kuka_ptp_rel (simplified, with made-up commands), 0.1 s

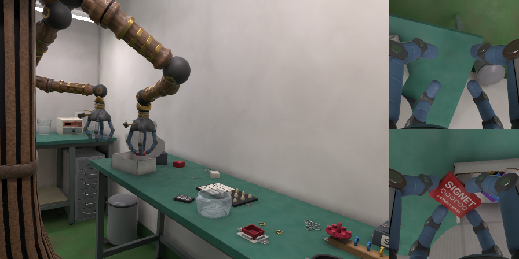R joints 16 59 -111 98 56 -77 29, 478 91 953, 0 0 -100, 45 89 0, 69, tips 0 -45 178, 36 0 178, 0 44 178, -29 0 176. L joints -59 -53 50 127 38 -87 -2, 330 430 968, 0 0 -100, -92 39 0, 75, tips 0 47 179, 46 0 179, 0 -47 179, -47 0 179. Torso joints 618. Base. Camera -51 -1320 1270, 51 85 -12, 86 -51 6

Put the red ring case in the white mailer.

R: PTP_REL {A1 -3.65, A2 -0.35, A3 1.48, A4 -2.64, A5 0.50, A6 0.14, A7 -0.58}
R: GRIP(54.5)
L: PTP_REL {A1 0.00, A2 0.02, A3 -0.04, A4 -0.01, A5 -0.05, A6 0.01, A7 0.03}
L: GRIP(74.5)
